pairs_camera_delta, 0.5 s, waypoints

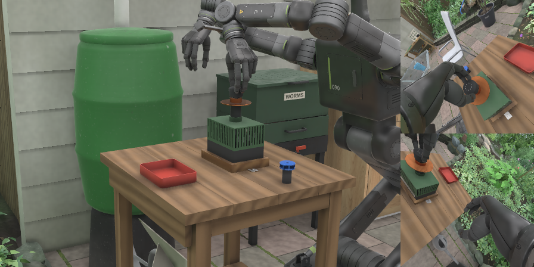R -5 -225 1861, 0 97 26, -58 21 -79, 48, tips 15 16 125, 24 78 126, 6 78 125, -10 40 66, -22 39 59. L 104 -135 1629, -1 97 26, -32 -25 92, 37, tips 15 -21 124, 24 -72 125, 7 -73 125, -10 -42 56, -22 -41 51. Base. Camera 519, 1 -97 -26

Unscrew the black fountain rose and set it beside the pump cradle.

R: position x=+0 y=+0 z=+0 grip=-1 thumb thumb_x=+0 thumb_y=-1 thumb_z=+0 index index_x=+0 index_y=+0 index_z=+0 middle middle_x=+0 middle_y=+0 middle_z=+0 ring ring_x=+0 ring_y=+0 ring_z=+0 little little_x=+0 little_y=+0 little_z=+0 | L: position x=+0 y=+1 z=-1 rotation rx=-0.1 ry=+30.5 rz=+8.0 grip=+10 thumb thumb_x=+0 thumb_y=+6 thumb_z=+0 index index_x=+0 index_y=-6 index_z=+0 middle middle_x=+0 middle_y=-6 middle_z=+0 ring ring_x=+0 ring_y=+0 ring_z=+0 little little_x=+0 little_y=+0 little_z=+0 | base forward=+0 left=+0 turn_left=+0.0
